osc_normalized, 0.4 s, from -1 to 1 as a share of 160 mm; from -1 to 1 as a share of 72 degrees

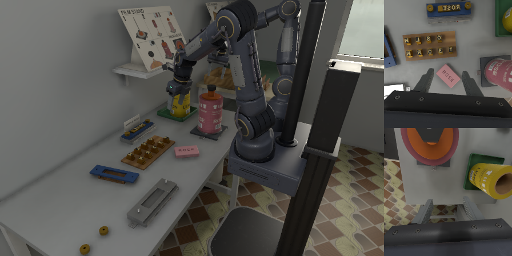R 439 -230 278, 15 -3 -99, 96 23 14, 64. L 434 158 244, 28 -4 -96, -11 -99 0, 60. Base. Camera -168 988 689, 46 -75 -48, -85 -53 2

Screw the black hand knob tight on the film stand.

[0.181, -0.511, -0.145, 0.003, -0.082, -0.163, -0.17, 0.000, -0.002, 0.000, 0.000, 0.000, 0.000, -0.10, 0.000, 0.000, 0.000]
